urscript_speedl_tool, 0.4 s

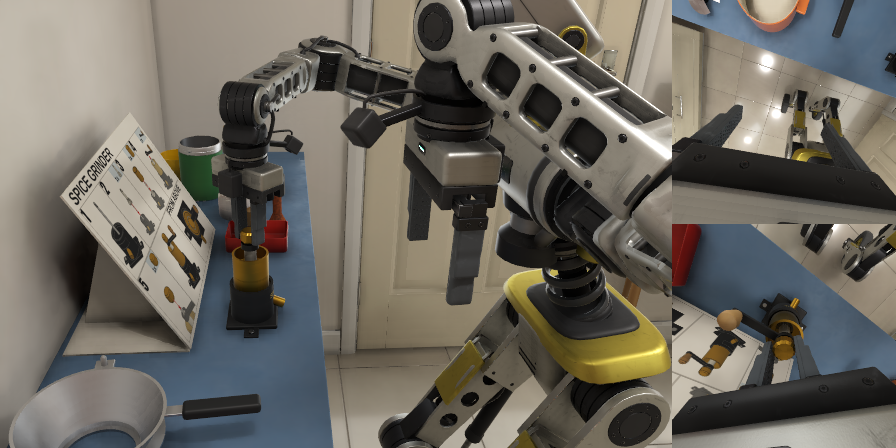R -127 432 858, 0 100 0, 78 0 -63, 28. L 101 269 495, 0 100 0, -17 0 99, 110. Base. Camera 589, 1 43 90, 100 -2 0

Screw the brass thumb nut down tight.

speedl(in_tool([0.000, 0.000, 0.000, 0.00, -0.01, 1.78]), a=5) # right
rq_move(255) # right
speedl(in_tool([0.000, 0.000, 0.000, 0.00, 0.00, 0.00]), a=5) # left
rq_move(0) # left
set_base([0.000, 0.000, 0.000])
